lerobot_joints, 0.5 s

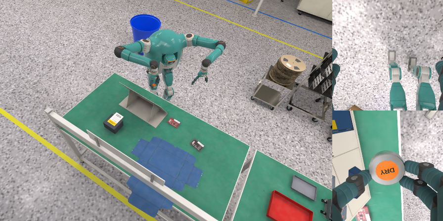R joints 114 85 -87 118 -72 81 110, 422 -248 178, 4 7 -100, -58 81 3, 39, tips 0 -30 146, 12 29 146, -12 23 146. L joints 107 68 -80 105 -77 87 -30, 470 190 150, 0 0 -100, 0 -100 0, 126, tips 0 75 145, 12 -74 147, -12 -74 147. Torso joints 456. Base. Camera 1535 -691 1464, -52 28 -81, 35 93 10
{"right_j1.pos": 113.9, "right_j2.pos": 85.4, "right_j3.pos": -86.8, "right_j4.pos": 117.9, "right_j5.pos": -71.5, "right_j6.pos": 80.7, "right_j7.pos": 109.8, "right_grip.pos": 31, "right_thumb_x.pos": 0.0, "right_thumb_y.pos": -29.6, "right_thumb_z.pos": 145.8, "right_index_x.pos": 11.5, "right_index_y.pos": 28.7, "right_index_z.pos": 146.4, "right_middle_x.pos": -11.5, "right_middle_y.pos": 23.4, "right_middle_z.pos": 146.0, "left_j1.pos": 106.8, "left_j2.pos": 67.5, "left_j3.pos": -80.0, "left_j4.pos": 105.0, "left_j5.pos": -77.0, "left_j6.pos": 86.6, "left_j7.pos": -29.8, "left_grip.pos": 100, "left_thumb_x.pos": 0.0, "left_thumb_y.pos": 75.1, "left_thumb_z.pos": 145.4, "left_index_x.pos": 11.5, "left_index_y.pos": -74.1, "left_index_z.pos": 146.5, "left_middle_x.pos": -11.5, "left_middle_y.pos": -74.1, "left_middle_z.pos": 146.5, "t1.pos": 455.8, "forward.pos": 0.0, "left.pos": 0.0, "turn_left.pos": 0.0}

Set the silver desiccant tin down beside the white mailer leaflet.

{"right_j1.pos": 113.9, "right_j2.pos": 85.6, "right_j3.pos": -86.8, "right_j4.pos": 118.2, "right_j5.pos": -71.5, "right_j6.pos": 80.7, "right_j7.pos": 109.9, "right_grip.pos": 19, "right_thumb_x.pos": 0.0, "right_thumb_y.pos": -21.9, "right_thumb_z.pos": 143.3, "right_index_x.pos": 11.5, "right_index_y.pos": 18.3, "right_index_z.pos": 143.7, "right_middle_x.pos": -11.5, "right_middle_y.pos": 21.6, "right_middle_z.pos": 145.0, "left_j1.pos": 106.8, "left_j2.pos": 67.7, "left_j3.pos": -80.0, "left_j4.pos": 105.3, "left_j5.pos": -77.0, "left_j6.pos": 86.6, "left_j7.pos": -29.6, "left_grip.pos": 100, "left_thumb_x.pos": 0.0, "left_thumb_y.pos": 75.2, "left_thumb_z.pos": 145.4, "left_index_x.pos": 11.5, "left_index_y.pos": -74.1, "left_index_z.pos": 146.5, "left_middle_x.pos": -11.5, "left_middle_y.pos": -74.1, "left_middle_z.pos": 146.5, "t1.pos": 455.8, "forward.pos": 51.2, "left.pos": 53.1, "turn_left.pos": -1.5}
